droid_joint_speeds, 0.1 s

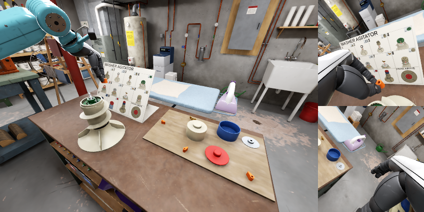R joints 152 65 -75 97 99 -116 35, 397 -368 421, 0 0 -100, 100 0 0, 96, tips 15 -12 123, 21 106 124, 4 106 125. L joints 144 63 -106 91 85 -81 53, 578 397 282, 7 -16 -98, -91 -41 0, 0, tips 16 -37 125, 16 -56 126, 6 -45 65. Torso joints 206. Base. Head 18 32. Camera 198 28 441, 81 26 -53, 31 -95 0

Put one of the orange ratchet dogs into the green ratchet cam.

[0.00, 0.00, 0.00, 0.00, 0.00, 0.00, 0.00, 0.00, 0.000, 0.000, 0.000, 0.000, 0.000, 0.000, 0.000, 0.000, 0.000, -0.23, 0.28, 0.31, -0.57, 0.84, 0.07, -2.05, 1.00, 0.000, 0.000, 0.000, 0.000, 0.000, 0.000, 0.000, 0.000, 0.000, 0.000, 0.000, 0.000, 0.00, 0.00, 0.00]
